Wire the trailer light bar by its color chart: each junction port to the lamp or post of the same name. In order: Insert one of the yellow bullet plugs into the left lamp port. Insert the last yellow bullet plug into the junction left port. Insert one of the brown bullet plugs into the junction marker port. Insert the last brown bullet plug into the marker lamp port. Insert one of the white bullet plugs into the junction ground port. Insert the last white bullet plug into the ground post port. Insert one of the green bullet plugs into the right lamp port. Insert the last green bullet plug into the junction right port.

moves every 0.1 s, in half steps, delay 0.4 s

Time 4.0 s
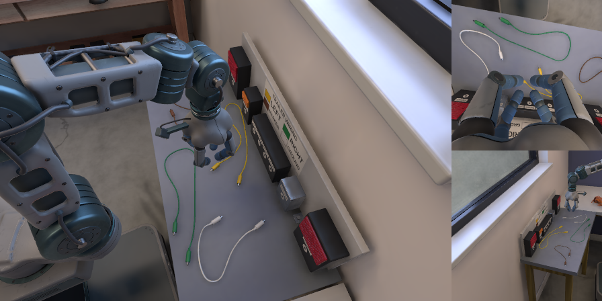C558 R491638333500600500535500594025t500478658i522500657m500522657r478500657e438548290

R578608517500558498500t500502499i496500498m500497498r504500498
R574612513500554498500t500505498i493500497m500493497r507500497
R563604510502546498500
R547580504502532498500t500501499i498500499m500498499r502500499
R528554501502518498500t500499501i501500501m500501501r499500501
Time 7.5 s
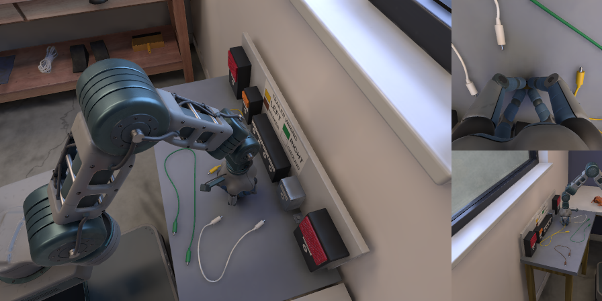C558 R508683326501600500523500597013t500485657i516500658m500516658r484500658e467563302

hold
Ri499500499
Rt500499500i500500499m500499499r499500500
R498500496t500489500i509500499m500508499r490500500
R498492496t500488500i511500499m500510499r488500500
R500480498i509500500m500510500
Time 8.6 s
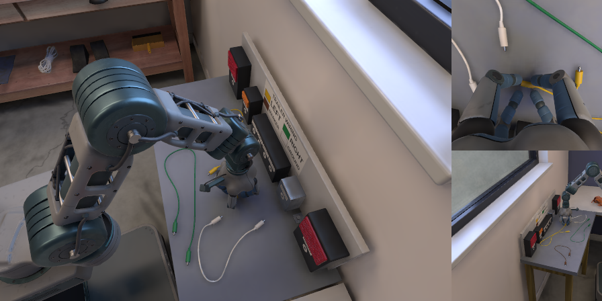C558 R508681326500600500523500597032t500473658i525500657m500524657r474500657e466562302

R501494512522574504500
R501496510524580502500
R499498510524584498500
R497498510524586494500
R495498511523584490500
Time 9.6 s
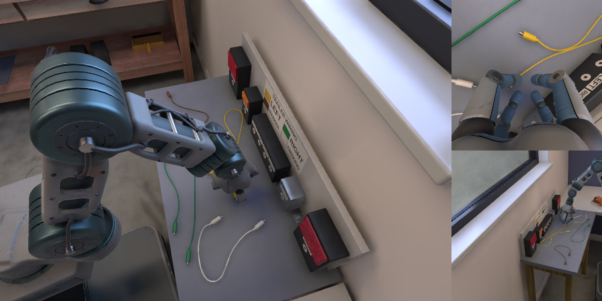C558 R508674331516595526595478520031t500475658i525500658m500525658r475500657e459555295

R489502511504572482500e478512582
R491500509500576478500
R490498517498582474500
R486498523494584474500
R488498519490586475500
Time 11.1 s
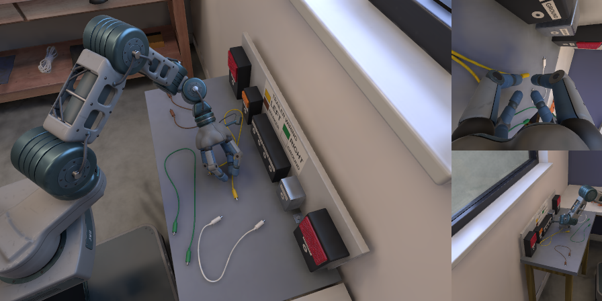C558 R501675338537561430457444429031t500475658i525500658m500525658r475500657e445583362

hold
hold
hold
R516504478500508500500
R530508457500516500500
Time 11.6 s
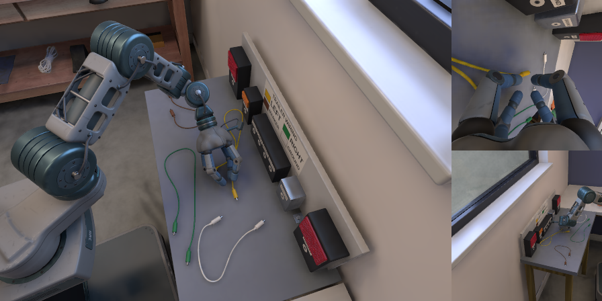C558 R501677335534560427454443432031t500475658i525500658m500525658r475500657e446585363

R532516453500518502500
R525520464500514500500
R512522481500508500500
R505520491
R502512498
hold
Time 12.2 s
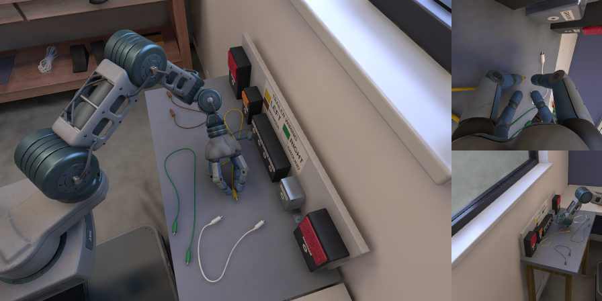C558 R506679327526560424447443437031t500475658i525500658m500525658r475500657e453588359

hold
Rr497500502
Rt500502501i495500500m500495500r502500501
R500508498t500503501
R500508498t500503501i495500500m500495500r503500501
R500508498t500497501i494500500m500495500r497500501
R500510498t500499500i499500499m500499499r499500500
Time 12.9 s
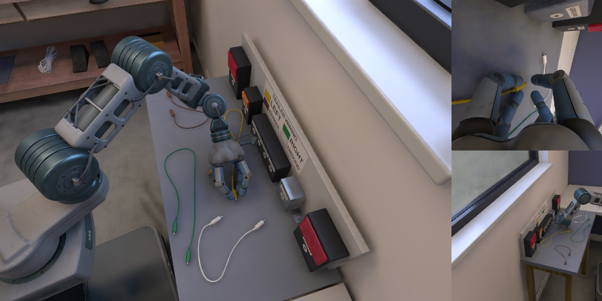C558 R507681326524560424445444438028t500478657i525500658m500525658r478500656e456591358

Rt500503498i495500497m500495497r504500498
Rt500505498i492500496m500492496r508500497
Rt500505498
R500506498i496500498m500496498
R500498498
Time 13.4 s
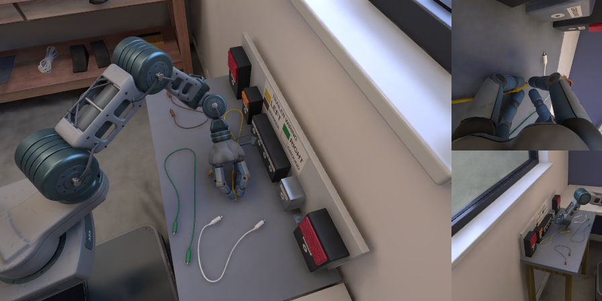C558 R507682326524560424445444438018t500481657i518500658m500518657r481500656e456592359

R500486500500498500500
R507456509500488500500
R514428521500474500500t500501500i502500501m500501501r502500499
R524406538500454500500t500500501i501500500r501500500
R535398551500436500500t500499502i503500503m500503503r497500503
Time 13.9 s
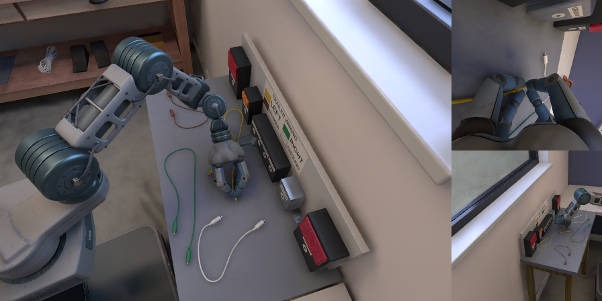C558 R507682326524560424446443438011t500482656i512500654m500512654r482500656e456592358

R542406560500422500500t500498501i502500501m500502501r498500501
R546426564500416498500t500499501i502500502m500502502r498500502
R548454566500414498500t500501500i499500500m500498500r501500500
R546478560500422500500t500501501i501500502m500501502r499500502
R527494534500454500500t500502499i498500499m500497499r502500499
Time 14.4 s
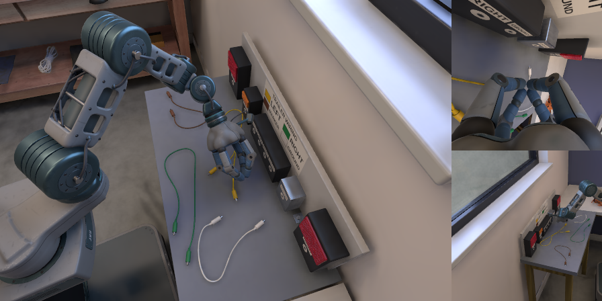C558 R513662334547561436469444423010t500485656i513500655m500514655r487500655e447573354

R509500509t500500501i501500501m500501501r499500501
hold
R500500500t500499501
hold
R498502498500502500500t500491500i509500500m500510500r491500500
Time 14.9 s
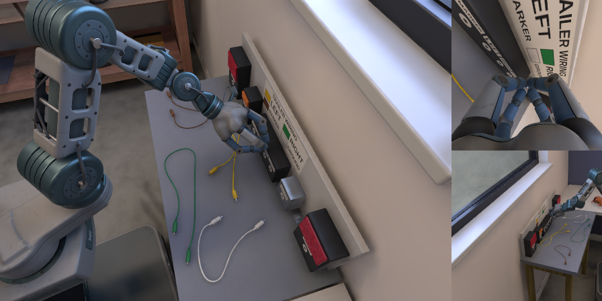C558 R525651350577560479523443421011t500485657i515500657m500515657r485500657e441559339

R494504499500510500500
R483510494500526500500
R469520489500548500500
R456532482500568500500m500501500
R446546477500586500500
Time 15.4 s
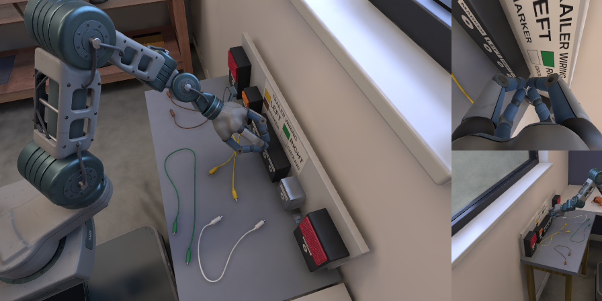C558 R525651350577560480523443421015t500483658i517500657m500517658r483500657e441559339

R441562473500592500500
R445578473498588500500
R453578472498572500500
R465566471500548500500
R477544474500526500500
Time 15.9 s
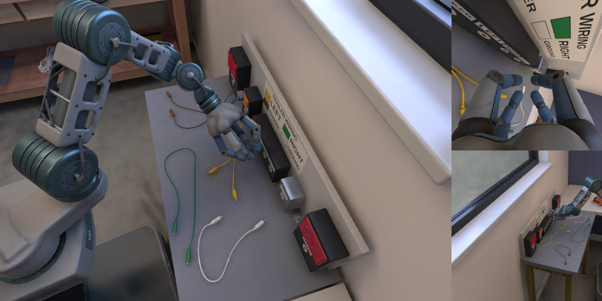C558 R515658345558561446483444419030t500476658i524500657m500525657r476500657e442571355

R490526479500512500500
R497512488
R499504494
hold
hold
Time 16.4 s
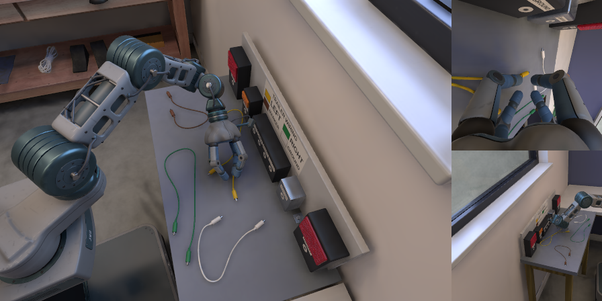C558 R503675338520560423442444441030t500476658i524500657m500525657r476500657e451595364

hold
hold
R510502477
R520504456
R521512450
R517520462
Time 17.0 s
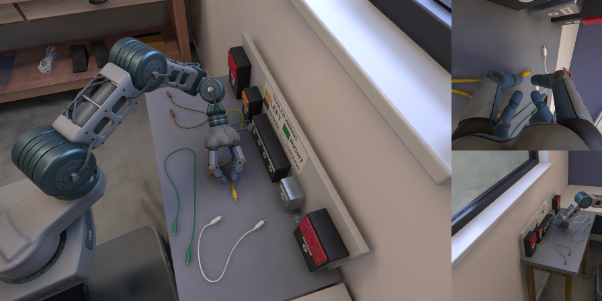C558 R503677336519560422441444442030t500476658i524500657m500525657r476500657e452595364

R510520479500498502500
R505518489
R500512496
hold
R500506500500500500500t500498500r498500501
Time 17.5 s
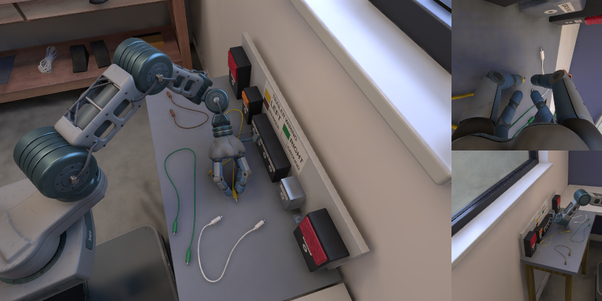C558 R506679327519560422441443442030t500476658i524500657m500525657r476500657e456593359

Rt500497501
Rt500503501i495500500m500495500r502500501
R500506500
R500508500t500503501i495500500m500495500r503500501
Rt500498500i495500500m500495500r497500501
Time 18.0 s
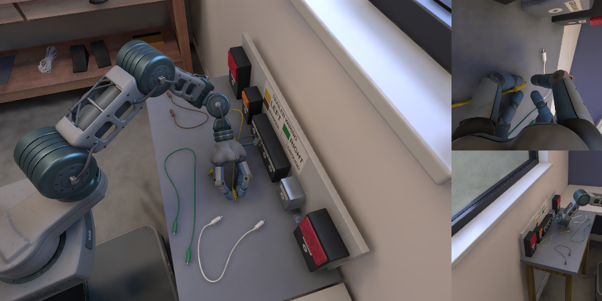C558 R507681326519560422442443442028t500478657i524500657m500525657r478500656e457594359

R500508500t500501499i499500499m500498499r500500499
Rt500504498i495500497m500495497r505500498
R500508500t500506498i493500496m500493496r508500497
hold
hold
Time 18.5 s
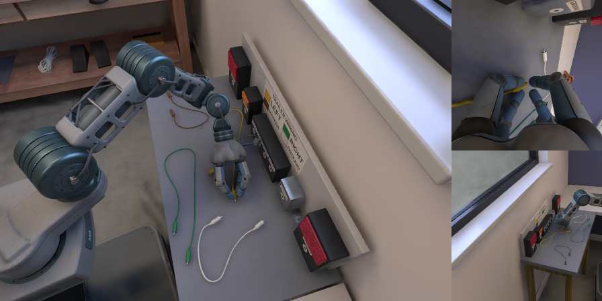C558 R507682326519560422442444442019t500481657i519500657m500519658r481500657e457594359

hold
R500502500
R500498498
R500490498
R500484500t500504498i501500500m500501500r505500498
R500482500t500502499i503500501m500503501r503500499
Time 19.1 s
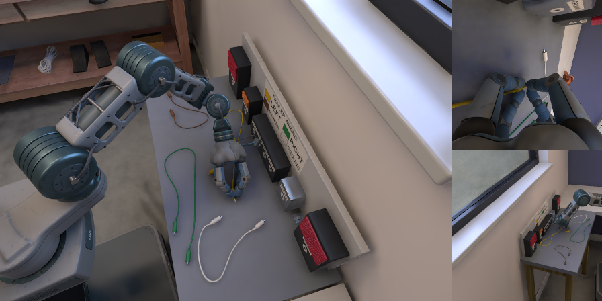C558 R507682326519560422441443442011t500483656i512500654m500512654r482500656e457595359

R500486500r502500499
R500492500t500501500i503500501
Rm500501501
Ri500500501r502500500
Rt500501502i501500503m500501503r501500502
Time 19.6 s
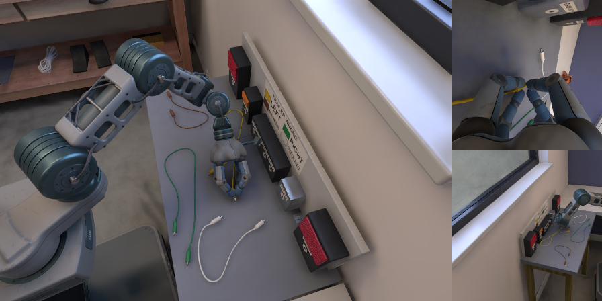C558 R507680326519560422442443442011t500483656i513500654m500513654r481500656e457592359

Rt500501501i500500502m500500502r501500502
Rt500499500i502500501m500501501r499500501
Rt500498500i503500500m500502500r497500500
Rt500494500i505500500m500506500r495500500
Rt500493500i507500500m500508500r493500500
Rt500494500r494500500
Rt500496500
hold
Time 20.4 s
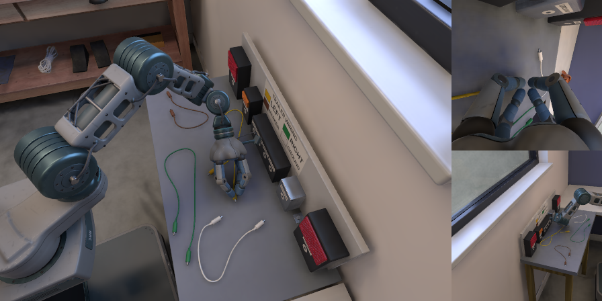C558 R507678326519560422442443442014t500483657i517500657m500516657r483500657e456592358

R500502500
R500504500
R500508500
R500510500
R500512500
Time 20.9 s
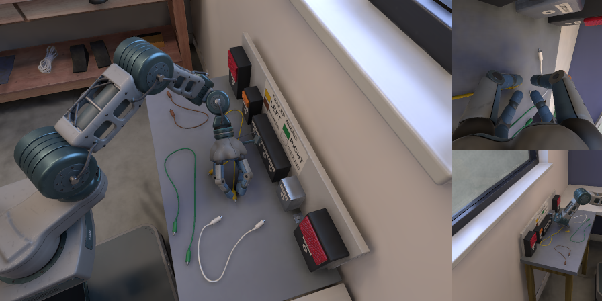C558 R507678326519560422442443442030t500475657i524500657m500524657r476500657e456592358

R500512500
R500510500
hold
Rr499500501
Rt500498501r498500501
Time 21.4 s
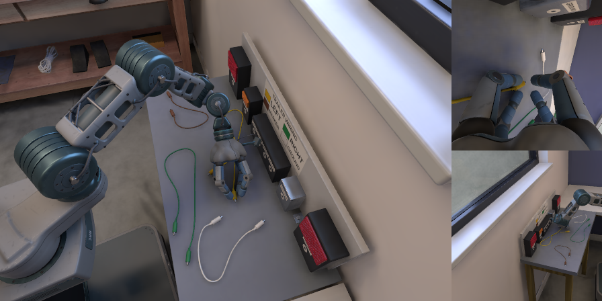C558 R507681326519560422442443442030t500475657i524500657m500524657r476500657e457594359

Rt500501501i497500500m500497500r501500501
Rt500503501i496500500m500496500r503500501
Rt500503501r503500501
Rt500504500i496500500m500496500r504500500
Rt500501499i498500499m500497499r502500499
Ri498500499
R500502498
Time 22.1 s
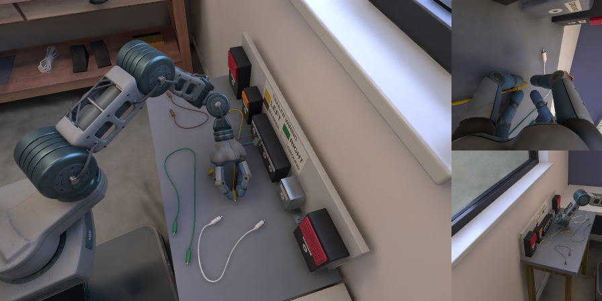C558 R507681326519560422442443442024t500479657i522500657m500522657r479500657e457594359

hold
R500502500
hold
hold
hold
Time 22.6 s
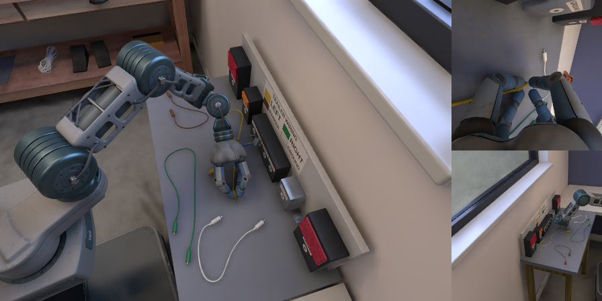C558 R507682326519560422442443442019t500481657i518500656m500518656r481500657e457594359

R500504500
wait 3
R500500500
R500498500
R500492500
R500488500
R500484498t500502500r502500499
R500484498
R500490500
Ri499500499m500499499r503500499
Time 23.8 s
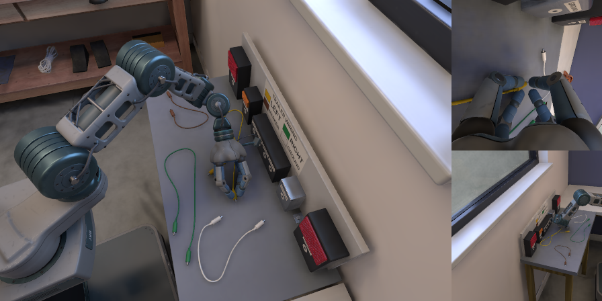C558 R507681326519560422442443442019t500480657i518500656m500518656r481500657e457594359

hold
Ri499500500m500499500
R500500498502500500500
R502498498510500503500t500499500i501500501m500502501r499500501
R502496496518500504500t500496500i505500501m500505501r495500501
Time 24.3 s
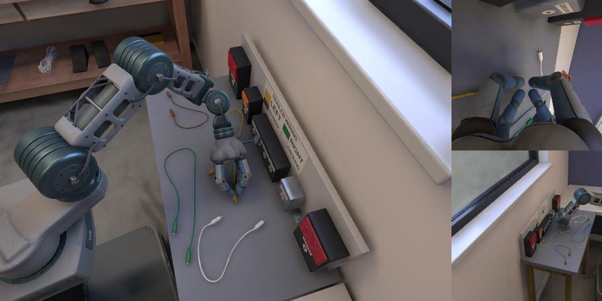C558 R507678326519560422442443442017t500482657i518500656m500517656r482500656e456592358

R503498494527500508500t500494500i507500501m500507501r493500501
R503500492535500509500t500495501i506500501m500506501r493500501
R501504492537500509500r496500501
R501506492537500509500
R501508494533500509500
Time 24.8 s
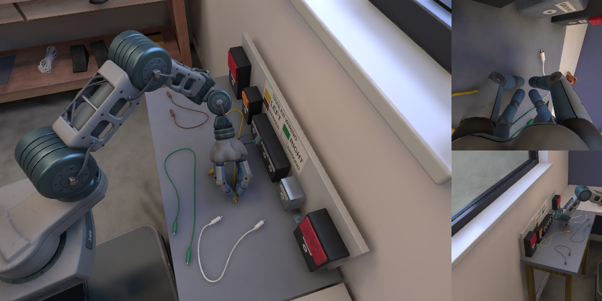C558 R507678325518568428443448437021t500480657i520500657m500520657r481500657e457586355

R501510494527502508500
R500512498518502504500
R500512498510500503500
R502508498
Rt500499500
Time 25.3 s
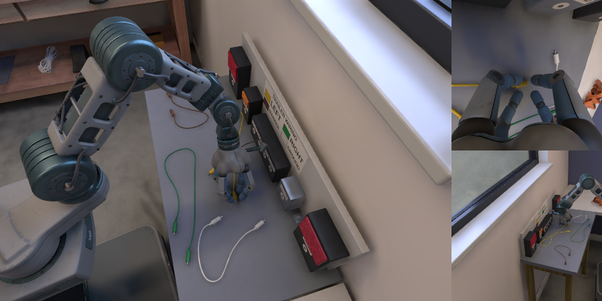C558 R508680324512587453447466423030t500476658i524500657m500524657r476500658e458571340

Rt500498500
hold
Rr498500501
R500500500492500499500r497500501
R498496502484500496500t500497501
R498496504473500492500t500498501r497500501
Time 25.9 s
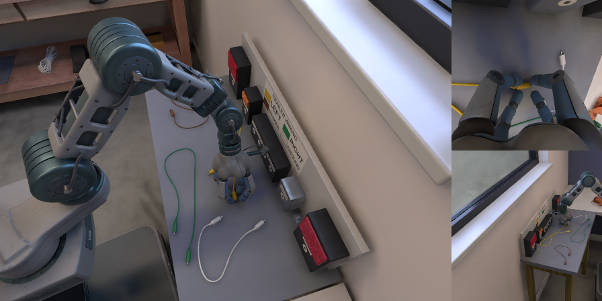C558 R508682324510591459447470421029t500477657i524500657m500524657r477500657e459569335

R499496506465500491500
R499498506463500491500t500501500r500500501
R499500506463498491500r501500500
R499502506463498489500
R499504506463500489500
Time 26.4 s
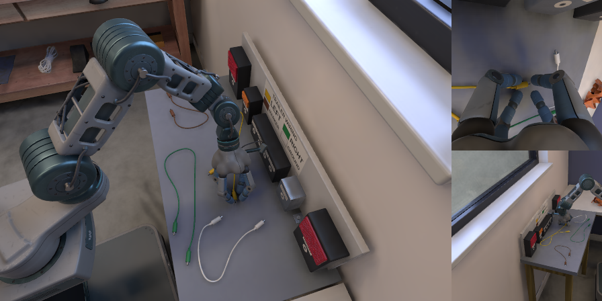C558 R507681324512586450446463424031t500474657i524500657m500524657r475500658e458572341

R499504506467500491500
R498506504473500492500
R498508502482500496500
R498508500490500497500
hold
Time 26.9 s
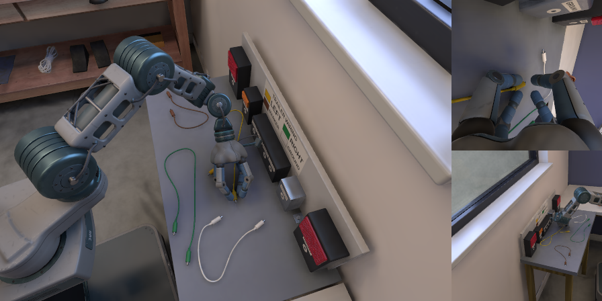C558 R507681325519561423442444442030t500475657i524500657m500524657r475500658e457591357

R500506498498498500500
Rt500498501r497500501
hold
R502504498500500502500t500502501i496500500m500495500r502500501
R502504498502500504500t500503501r503500501
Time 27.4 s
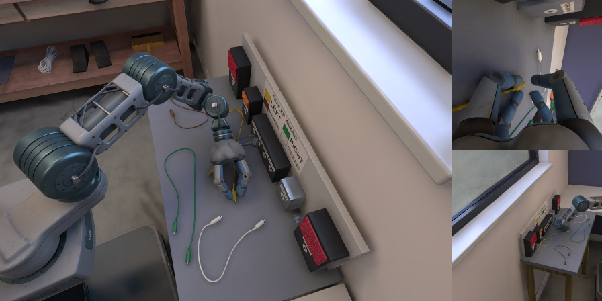C558 R507681326521550416439439448029t500477657i524500657m500524657r478500657e456604362

R502502496506500503500t500504500i495500500m500495500r504500500
R501500494512500503500t500499500i499500500m500499500r501500500
R499500494514500505500t500501499i498500498m500497498r503500498
R500500496514500505500
R500502498512500503500t500503500i497500499m500497499r504500499
